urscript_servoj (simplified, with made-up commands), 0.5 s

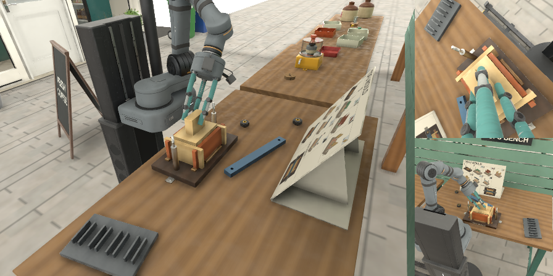R joints -75 95 -2 129 -64 58 86, 322 -107 139, 0 -61 -80, -100 0 -1, 43. Torso joints 672. Base. Camera 745 -683 546, -45 69 -56, 85 52 -4
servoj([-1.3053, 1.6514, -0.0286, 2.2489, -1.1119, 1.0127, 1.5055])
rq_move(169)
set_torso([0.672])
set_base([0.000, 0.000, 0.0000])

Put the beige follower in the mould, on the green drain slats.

servoj([-1.3113, 1.6550, -0.0052, 2.2779, -1.1354, 0.9716, 1.5730])
rq_move(189)
